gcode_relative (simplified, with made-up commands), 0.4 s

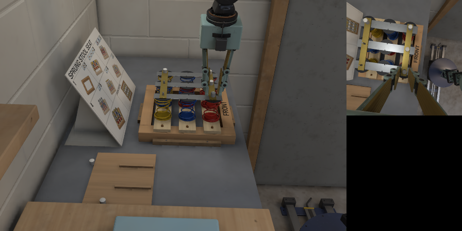R 624 -287 1024, -3 -9 -100, -95 30 0, 30. Base. Camera 1049 648 1575, -24 -80 -55, -96 28 2

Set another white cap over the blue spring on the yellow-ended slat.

G91 G1 X34.3 Y22.7 Z16.5 A0.7 B-0.1 C0.0 S29.9
